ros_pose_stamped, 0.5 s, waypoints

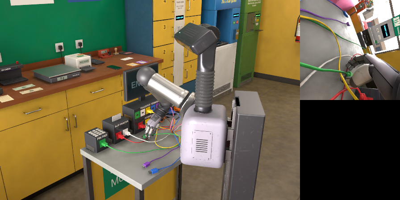R 328 -350 869, 26 -5 -97, 41 91 6, 27, tips 13 20 104, 20 59 105, 5 59 105, -9 34 54. Base. Camera 21 1026 1617, 20 -91 -36, -98 -22 -1
pose: {position: {x: 0.3285, y: -0.3499, z: 0.8691}, orientation: {x: 0.210, y: 0.969, z: 0.004, w: 0.131}}
gripper: {position: 0.0267}
thumb: {thumb_x: 0.0129, thumb_y: 0.0200, thumb_z: 0.1041}
index: {index_x: 0.0201, index_y: 0.0591, index_z: 0.1050}
middle: {middle_x: 0.0053, middle_y: 0.0594, middle_z: 0.1050}
ring: {ring_x: -0.0086, ring_y: 0.0344, ring_z: 0.0536}
base: {forward: 0.0000, left: 0.0000, turn_left: 0.000}

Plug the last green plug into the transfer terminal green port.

pose: {position: {x: 0.3285, y: -0.3499, z: 0.9171}, orientation: {x: 0.211, y: 0.969, z: 0.005, w: 0.133}}
gripper: {position: 0.0258}
thumb: {thumb_x: 0.0129, thumb_y: 0.0203, thumb_z: 0.1041}
index: {index_x: 0.0201, index_y: 0.0586, index_z: 0.1050}
middle: {middle_x: 0.0054, middle_y: 0.0586, middle_z: 0.1050}
ring: {ring_x: -0.0087, ring_y: 0.0342, ring_z: 0.0549}
base: {forward: 0.0001, left: 0.0000, turn_left: 0.000}
